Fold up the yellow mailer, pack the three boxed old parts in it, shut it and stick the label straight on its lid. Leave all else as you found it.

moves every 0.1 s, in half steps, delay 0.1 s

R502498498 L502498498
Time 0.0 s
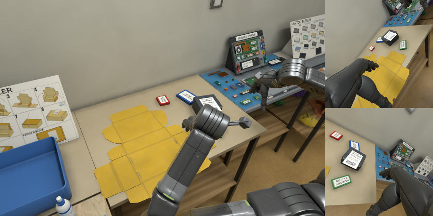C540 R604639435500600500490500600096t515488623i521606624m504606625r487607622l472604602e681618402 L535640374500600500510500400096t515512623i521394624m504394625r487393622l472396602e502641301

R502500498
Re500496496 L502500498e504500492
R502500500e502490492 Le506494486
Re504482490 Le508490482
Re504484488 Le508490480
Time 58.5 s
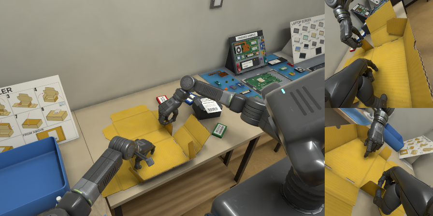C540 R510683438495600497413494451000t518535606i520550605m506545571r490540562l479540556e592633408 L488692391502600505449505414048t514495616i515407622m506456574r490460566l478461560e444641298

Rm500500497l500500498 Lt503505501i500498501
R500502504t503521487m500500497r500500497l500500498 Lt501505501i500499500
Rm500500497r500501497l500501498 Lt499505501
Lt498505501i500501500
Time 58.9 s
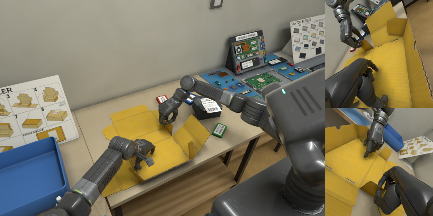C540 R510683437495600497413494451000t517536606i520550606m506545568r490540559l479539554e592633408 L488692391502600505449505414050t515497616i515408623m506456574r490460566l478461560e444641298

Ri504484488m500500497l500501498 Lt497505501
Lt498505500i501501501
Rm500500497r500501499l500501499 Lt497504500i501502501
R500506504500500498500 Lt496505500
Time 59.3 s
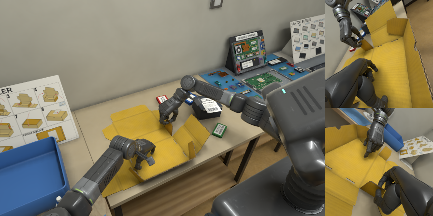C540 R510683438494600497413494451000t517536607i520550606m506545564r490541557l478541552e592633408 L488692392501600504450504414051t514498616i514409622m506456574r490460566l478461560e444641299

R500508504502500498500 Lt494505500i502502501
R502506502i504484488r499501499 L494540490t495504500i502503502
R504504496504500500500 Lt493506500
R510496484506500504500 Lt495504500i502504502
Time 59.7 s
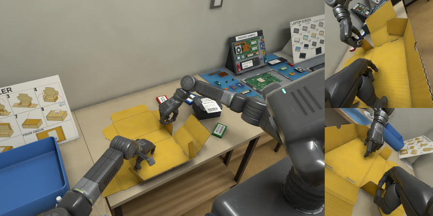C540 R510683438495600498413495451000t517536607i520550606m506545562r490542556l478541551e593633408 L488692392501600504450505414052t512500616i514409622m506456574r490460566l478461560e444641299

R516490472510500506500 L496542490t496503500
R520490466512498506500 Li502505502
R520494462512498506500
R520498460510500506500 Lt496502500
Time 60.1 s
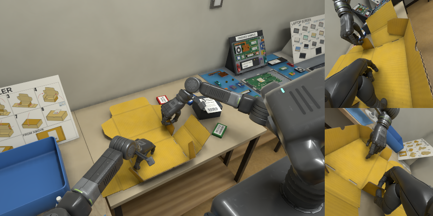C540 R512680434491599505413495451000t517536607i519550607m506545562r490542556l478541551e603635410 L488692392502600505450505414055t510502616i515410622m506456574r490460566l478461560e444641298

R522504460510500506500 Lt498501500i501505501
R522510460512498506500 Lt498503501
R520516460512498506500 Lt499501501
R520520462510500506500e546506496 Li501505501
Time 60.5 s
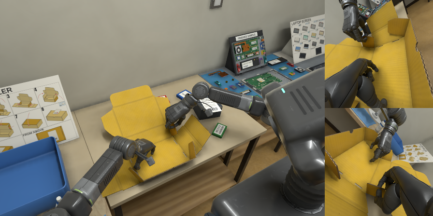C540 R516679427486598514413495450000t516537606i519550607m506545562r490542556l478541551e614636410 L488692392502600505450506414055t510503616i515411622m506456574r490460566l478461560e444642298

R518526464510500504500 Lt499500500i501505501
R518530466512500504500 Lt501500500
R516536468512498506500 Lt499500500i501506501
R514540472510498506500t504519488i504483486r500501500 Lt499503501
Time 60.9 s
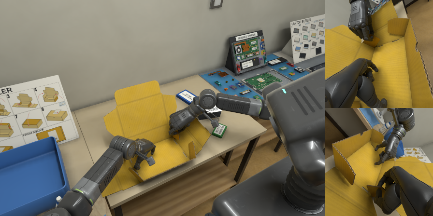C540 R520682421481595523413495450000t516537606i519551607m506545562r490542556l478541551e623638409 L488692392502600505450505414055t510503616i515410622m506456574r490460566l478461560e444642299

R510538480510500504500 Lt499501501
R506526490 Li502507502
R500514498
Lt499502500i502507502
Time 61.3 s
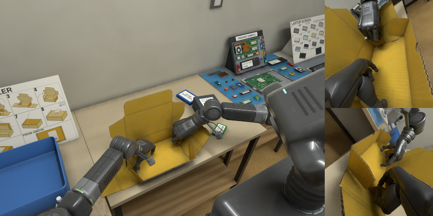C540 R522687416478593530414495450000t517537606i520550607m506545562r490543556l478541551e628640407 L488692392501600505450505414056t509504616i515411622m506456574r490460566l478461560e444642299

Lt500501500
Li501508501
Lt500499500
L494528490
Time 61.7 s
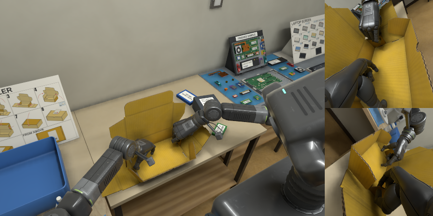C540 R522687416478593530414495450000t517537606i520550607m506545562r490543556l478541551e628640407 L488692392502600505450505414057t509505616i515411622m506456574r490460566l478461560e444642298

L494502490t501499501
L494480490492494500500t502498502
L494470492494482492500t503496505i501508501
L496468494500474484500t503491505i500499500
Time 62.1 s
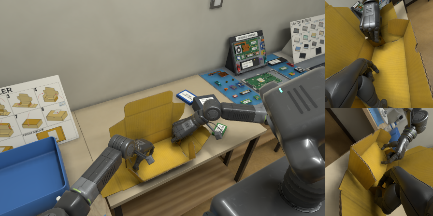C540 R522688416478593529414495450000t517537606i520550607m506545562r490543556l478541551e628640407 L487690390503600502452503412052t510503617i516417623m506456574r490460566l478461560e443641298

Rt503519489i504483485 L494474490502470480500i499495499
L494476486502468480500t502493501i499494499
L492476486502468480500t501498500
L494480486502468478500
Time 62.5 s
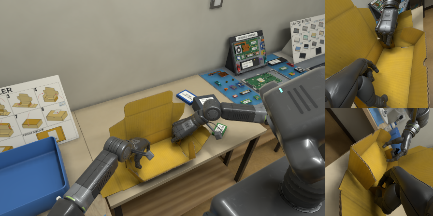C540 R522688416478593529414495450000t517537606i520550607m506545562r490543556l478541551e628640407 L486684388517598506476510403045t513494621i515413623m506456574r490460566l478461560e442640290

L492480484504468478500i500499500
L492482482504470480500
L492480482502470480500
L492482482502468480500
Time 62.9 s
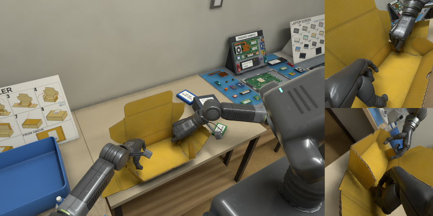C540 R522688416478593529414495450000t517537606i520550607m506545562r490543556l478541551e628640407 L485680385530594513500514401046t513495621i515412623m506456574r490460566l478461560e441641282

L494482482502468478500
L492482482504468478500e498498462
L492484480502468480500e498496464
L492486480502468480500
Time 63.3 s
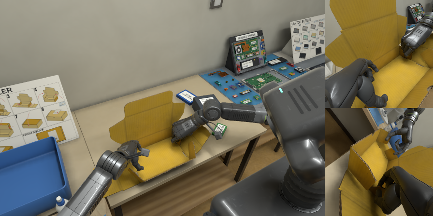C540 R522688416478593529414495450000t517537606i520550607m506545562r490543556l478541551e628640407 L483677382539589523525514404046t513495621i515412623m506456574r490460566l478461560e440641274

Ri504482484 L494484480502468478500
L492484480504468478500
L494484480504470480500
L492484480502468480500
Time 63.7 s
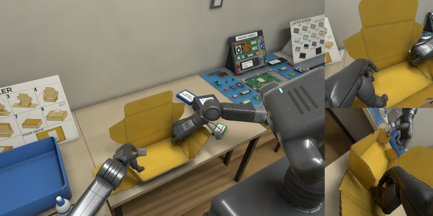C540 R522688416478593529414495450000t517537606i520550607m506545562r490543556l478541551e628640407 L482673378546582535548511413046t513495621i515412623m506456574r490460566l478461560e441642267

L494484480502468480500
L494488484502474482500
hold
L500498498500496498500
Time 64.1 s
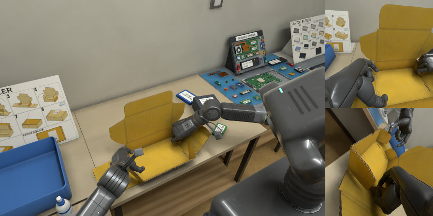C540 R522688416478593529414495450000t517537606i520550607m506545562r490543556l478541551e628640407 L481671376548576544563506422046t513495621i515412623m506456574r490460566l478461560e442642263

Rt503518490i504482483
L502498500500500500500
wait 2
L504498500
L506498498
